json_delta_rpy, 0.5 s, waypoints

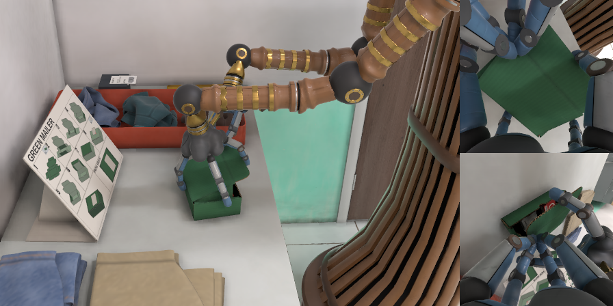R 607 -82 126, 29 60 -74, 73 36 58, 0, tips 0 -9 179, 11 0 180, 1 10 181, -10 1 181. L 627 10 81, -26 -18 -95, -95 -15 28, 178, tips 0 99 180, 135 0 166, 0 -99 179, -135 0 166. Base. Camera 760 1318 976, -11 -84 -53, -99 12 2

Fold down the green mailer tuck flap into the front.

{"right": {"position": {"x": 0.0, "y": 0.1, "z": -0.3}, "rotation": {"roll": -0.6, "pitch": 0.4, "yaw": 0.0}, "thumb": {"thumb_x": 0.0, "thumb_y": 14.6, "thumb_z": -8.9}, "index": {"index_x": -22.6, "index_y": -0.7, "index_z": -14.0}, "middle": {"middle_x": -0.3, "middle_y": -23.8, "middle_z": -15.1}, "ring": {"ring_x": 23.8, "ring_y": -1.0, "ring_z": -14.5}}, "left": {"position": {"x": -0.6, "y": -0.1, "z": -5.4}, "rotation": {"roll": 0.3, "pitch": -2.2, "yaw": -0.5}, "grip": 0.83, "thumb": {"thumb_x": 0.0, "thumb_y": -17.9, "thumb_z": 2.0}, "index": {"index_x": -14.1, "index_y": 0.0, "index_z": 8.4}, "middle": {"middle_x": 0.0, "middle_y": 31.0, "middle_z": 2.0}, "ring": {"ring_x": 14.1, "ring_y": 0.0, "ring_z": 8.4}}, "base": {"forward": 0.1, "left": 0.0, "turn_left": 0.0}}
